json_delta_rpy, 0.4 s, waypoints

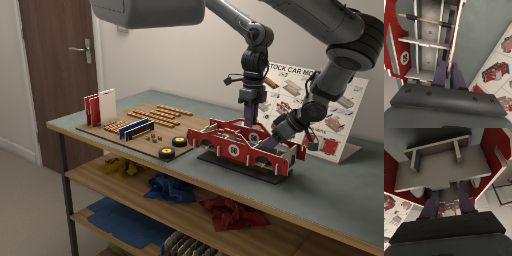R 403 18 93, -26 59 -76, -92 -40 0, 46. L 419 137 131, -1 0 -100, 91 41 -1, 16. Base. Camera -360 -893 610, 44 82 -37, 88 -47 0

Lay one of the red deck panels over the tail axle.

{"right": {"position": {"x": -1.0, "y": -0.7, "z": -4.9}, "rotation": {"roll": -0.5, "pitch": -0.1, "yaw": -0.2}}, "left": {"position": {"x": -2.8, "y": 3.5, "z": 18.5}, "rotation": {"roll": 0.1, "pitch": -0.2, "yaw": 0.5}, "grip": 0.19}, "base": {"forward": -0.1, "left": 0.2, "turn_left": 0.0}}
